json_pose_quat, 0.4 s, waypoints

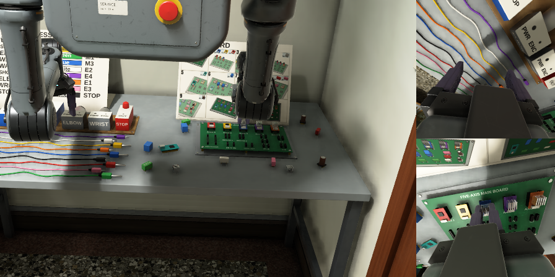R 511 -283 54, 0 0 -100, 0 -100 0, 17. L 380 320 103, 0 0 -100, 64 -77 0, 94. Base. Camera -847 -104 696, 88 -4 -47, -1 -100 5
{"right": {"position": [0.511, -0.283, 0.054], "rotation": [0.002, 1.000, 0.001, -0.001], "gripper": 0.017}, "left": {"position": [0.380, 0.320, 0.103], "rotation": [0.001, 0.941, 0.340, -0.001], "gripper": 0.094}, "base": [0.000, 0.000, 0.000]}

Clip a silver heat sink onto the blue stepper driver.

{"right": {"position": [0.509, -0.283, 0.043], "gripper": 0.009}}
